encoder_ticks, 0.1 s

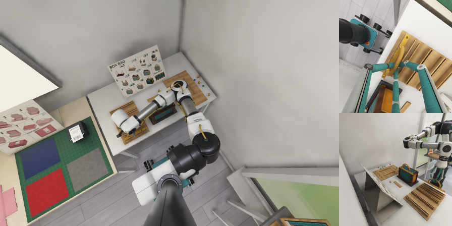R joints 69 19 -92 123 68 -94 104, 382 69 105, 0 0 -100, 100 0 0, 0, tips 0 -4 199, 4 4 199, -5 4 199. Torso joints 439. Base. Camera 30 -32 1132, 31 -18 -93, -50 -87 0
2831,2267,1003,3452,2819,981,3229,0,0,-4,199,4,4,199,-5,4,199,439,0,0,2048

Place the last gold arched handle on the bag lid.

2880,2306,1068,3506,2906,937,3231,5,0,8,195,-9,-5,193,8,-4,193,439,0,0,2048
